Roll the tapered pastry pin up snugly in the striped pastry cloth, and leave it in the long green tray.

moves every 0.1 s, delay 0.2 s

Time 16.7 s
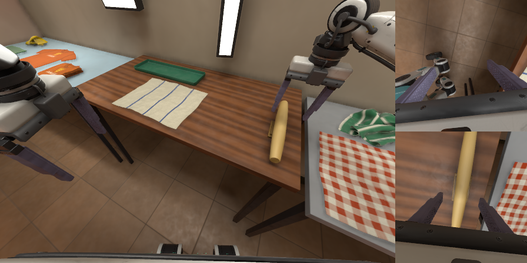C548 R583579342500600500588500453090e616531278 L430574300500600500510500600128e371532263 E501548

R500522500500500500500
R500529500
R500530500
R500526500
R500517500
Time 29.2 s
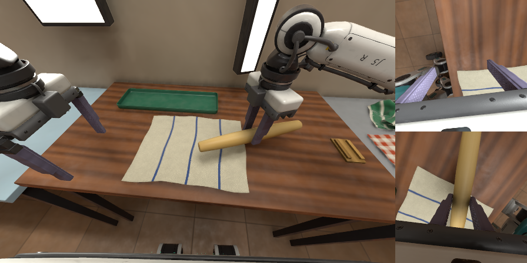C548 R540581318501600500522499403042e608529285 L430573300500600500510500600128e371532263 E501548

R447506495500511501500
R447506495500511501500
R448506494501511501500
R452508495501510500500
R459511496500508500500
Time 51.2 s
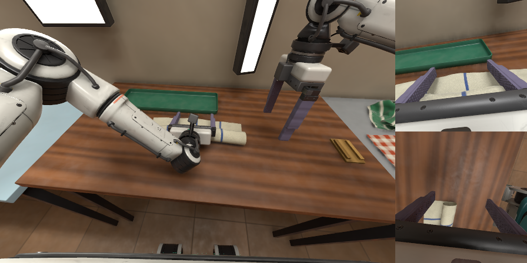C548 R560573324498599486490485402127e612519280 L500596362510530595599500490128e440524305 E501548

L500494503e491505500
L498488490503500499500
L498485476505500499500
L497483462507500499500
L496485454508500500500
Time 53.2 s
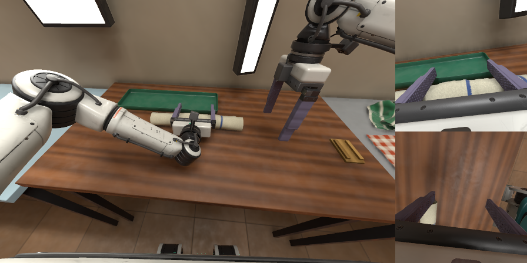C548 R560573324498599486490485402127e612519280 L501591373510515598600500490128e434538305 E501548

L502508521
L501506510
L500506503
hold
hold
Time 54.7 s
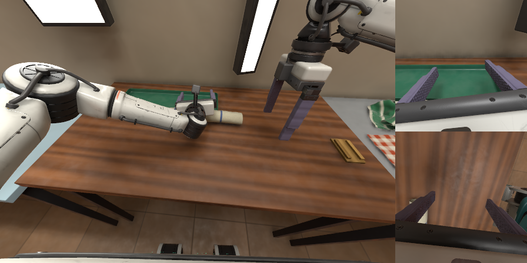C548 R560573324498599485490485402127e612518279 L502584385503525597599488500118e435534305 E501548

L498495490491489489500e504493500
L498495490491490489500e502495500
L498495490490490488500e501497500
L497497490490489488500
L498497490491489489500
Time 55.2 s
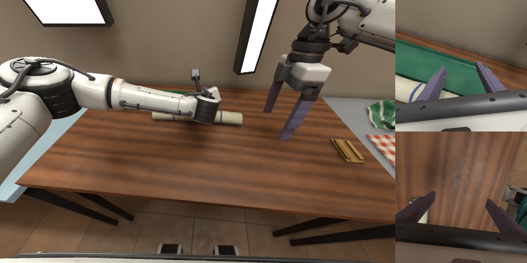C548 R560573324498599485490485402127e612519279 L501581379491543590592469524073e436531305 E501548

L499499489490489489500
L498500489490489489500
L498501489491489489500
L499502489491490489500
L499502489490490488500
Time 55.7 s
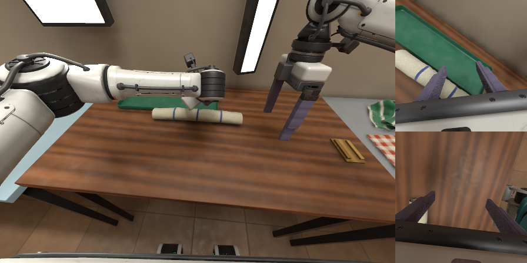C548 R560573324498599485490485402127e612518279 L499580373485562577576458549073e437531305 E501548

L499502489490489488500
L500502489491489489500
L501502489491490489500
L500502489490490489500
L499503489490489489500
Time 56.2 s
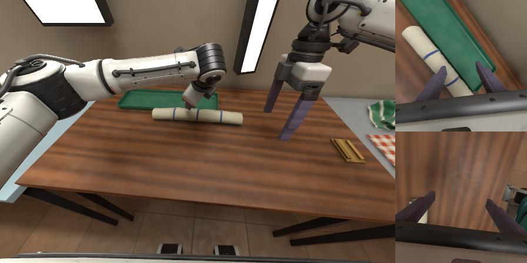C548 R560573324498599485490485402127e612518279 L499581367486578561555455570073e436533305 E501548

L500505488490489489500
L501505489491489489500
L501504489491490489500
L501504489491490489500
L501504490491491490500
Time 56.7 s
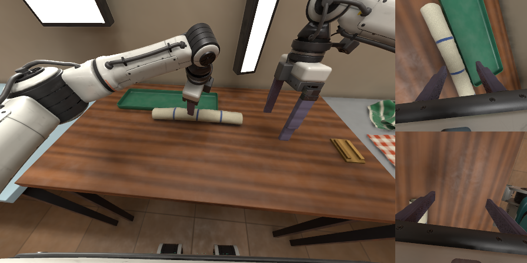C548 R560573324498599485490485402127e612518279 L499583361493590543529460587073e435535305 E501548

L501503493494493492500
L501502495496496495500
L500501498498498498500
L500500500
hold
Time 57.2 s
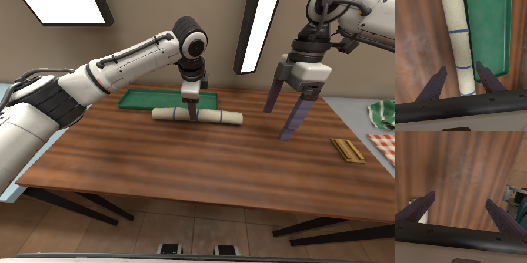C548 R560573324498599485490485402127e612518279 L500584356503595530510470595073e432539305 E501548

hold
L500504503500500500495
L500509507
L501516510
L502522512e504505500
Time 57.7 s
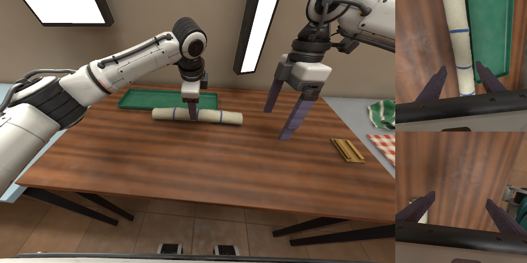C548 R560573324498599485490485402127e612518279 L500586357503595530510470595073e432539305 E501548

L501525511
L501522509
L500516505
L500509503500500500460
L500504502500500500460
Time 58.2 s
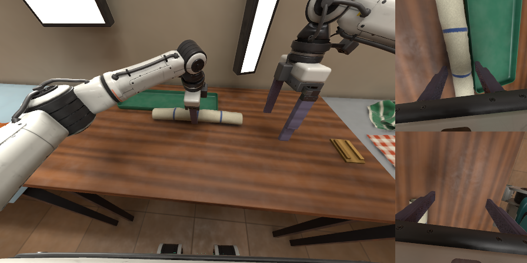C548 R560573324498599485490485402127e612519279 L500597362503596529510471595068e434543305 E501548

L500502501501500500460
L500501500501500500490
L500501500500500500490
L500501501500500500490
hold
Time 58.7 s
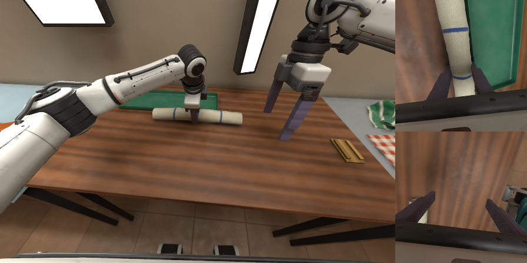C548 R560573324498599485490485402127e612519280 L500599363503595530509470595046e434545305 E501548

hold
L500501500
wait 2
L500498500
L500494500
L499486501
L498478503
L493475508
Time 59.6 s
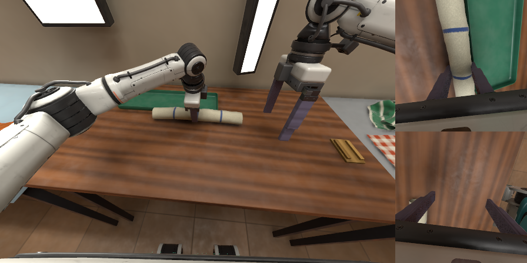C548 R560573323498599485490485402127e612518279 L500597363502595530510470595046e434544305 E501548

L486475514501500500500
L478478522502500499500
L473484527502500499500
L470491530502500500500
L469495531502500500500
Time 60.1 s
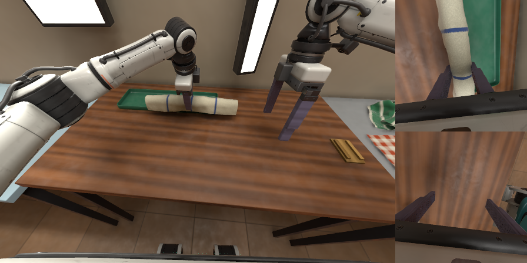C548 R560573324498599485490485402127e612519279 L493586371503595531509469595046e433538305 E501548

L468497532503500500500
L468498531503500500500
L470499529503501500500
L474499526
L481499519502500500500
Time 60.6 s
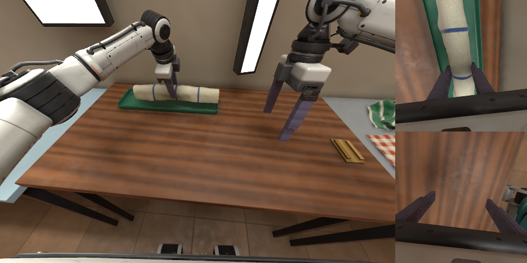C548 R560573324498599485490485402127e612518279 L476584388504594534510466593046e430536305 E501548

L489499512
L494499506
hold
hold
hold
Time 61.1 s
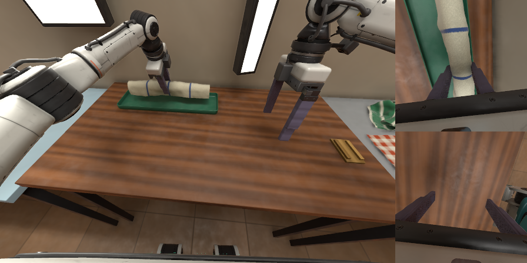C548 R560573324498599485490485402127e612518279 L468584396504593536510464593046e432535305 E501548

hold
hold
hold
hold
hold
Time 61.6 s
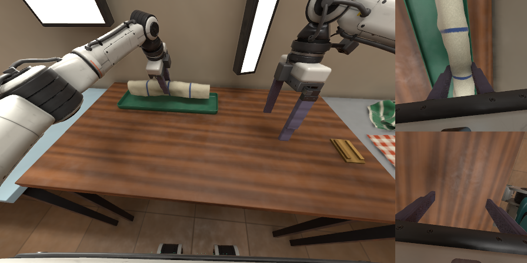C548 R560573324498599485490485402127e612518279 L468584396504593536510464593046e432535305 E501548

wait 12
L501504501
L501511503
L501519504
L501523503
L499521497
L499516491e483510497
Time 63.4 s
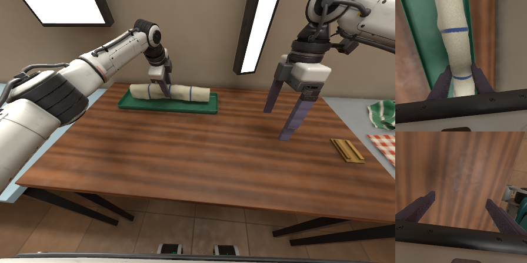C548 R560573324498599485490485402127e612518279 L469590397504593536510464593046e434537305 E501548

L499510488e481506497
L499506488
L499503492
L499501495500500500513
L500501497
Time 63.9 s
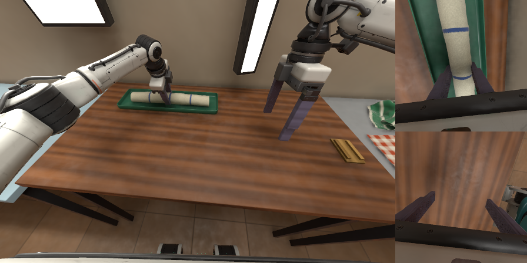C548 R560573324498599485490485402127e612519279 L468597392504593536510463593046e427542304 E501548

L500501498
hold
hold
hold
hold
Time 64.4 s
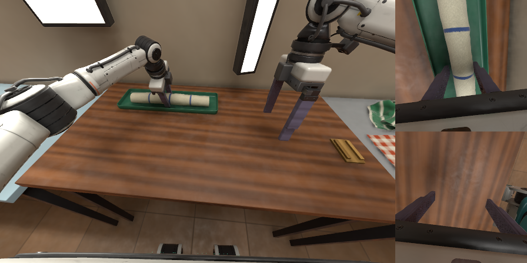C548 R560573324498599485490485402127e612518279 L468598391504593537510463592059e425543304 E501548

hold
hold
L500496498
L500490496500500500515
L499481493
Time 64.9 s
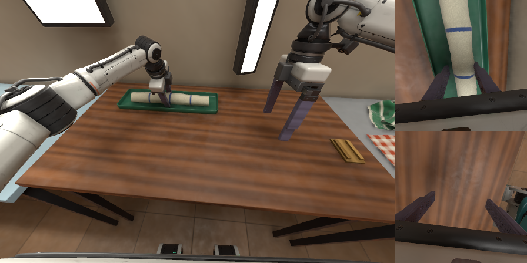C548 R560573324498599485490485402127e612518279 L468598391504593536510463593059e425543304 E501548

L498474490500500500540
L498467487500500500537
L499462485500500500534
L499459484
L498460485
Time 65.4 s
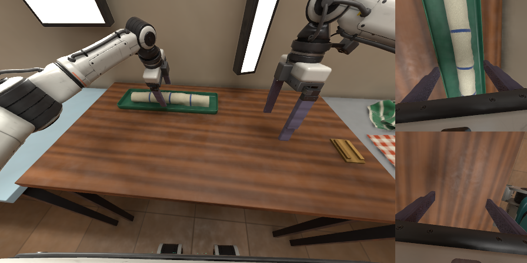C548 R560573324498599485490485402127e612518279 L467584386504593537510463592120e420538303 E501548

L499469489499500500500
L500480492
L500491496
hold
hold
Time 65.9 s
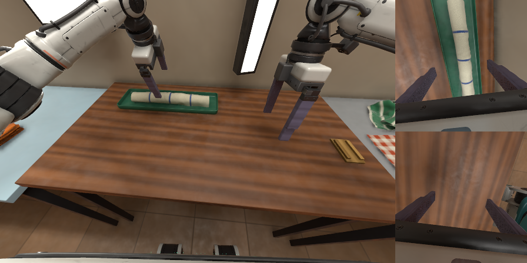C548 R560573324498599485490485402127e612518279 L467568380504593536510463593128e417531302 E501548

L500500500
hold
hold
hold
hold
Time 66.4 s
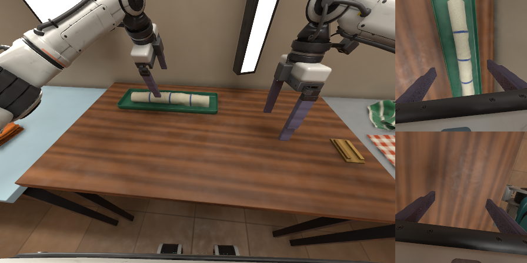C548 R560573324498599485490485402127e612518279 L467568379504593536510464593128e417531302 E501548

hold
hold
hold
hold
hold
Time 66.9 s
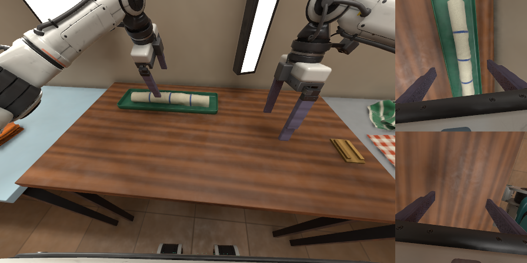C548 R560573324498599485490485402127e612518279 L467568379504593536510464593128e417531302 E501548

done
